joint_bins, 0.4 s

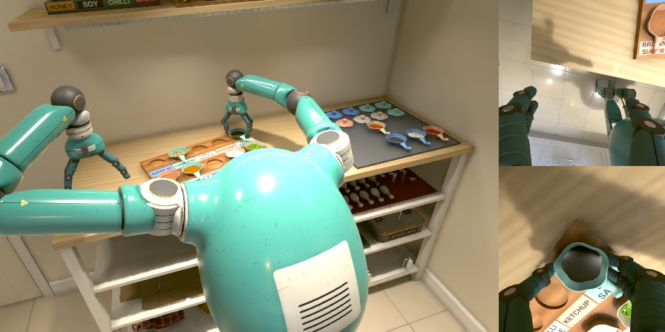R joints 109 47 -67 54 -92 95 -18, 665 -205 902, 1 1 -100, -65 -76 -1, 71, tips 0 -47 146, 12 41 146, -12 40 146. L joints 120 115 -62 127 -58 105 -45, 323 359 1056, 1 0 -100, 0 -100 0, 126, tips 0 75 145, 12 -74 147, -12 -74 147. Torso joints 391. Base. Camera -522 292 1578, 76 -35 -56, -44 -90 -4

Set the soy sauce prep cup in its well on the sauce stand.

127 128 128 128 128 127 128 146 128 121 128 128 134 128 128 134 128 128 128 128 128 128 128 128 255 128 128 128 128 128 128 128 128 128 128 128 128 128
